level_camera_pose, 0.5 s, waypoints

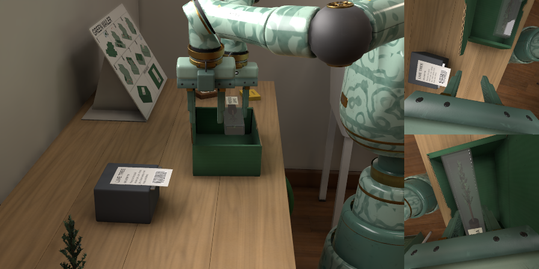R 77 480 1302, 0 100 0, -100 0 0, 45. L 10 405 1075, 1 99 14, 100 -1 -1, 45. Base. Camera 1391, 0 38 92, 100 0 0
R519620575500600500400500500045 L502601519501599514600499499045 B500500500

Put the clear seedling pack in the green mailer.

R519627575500600500400500500043
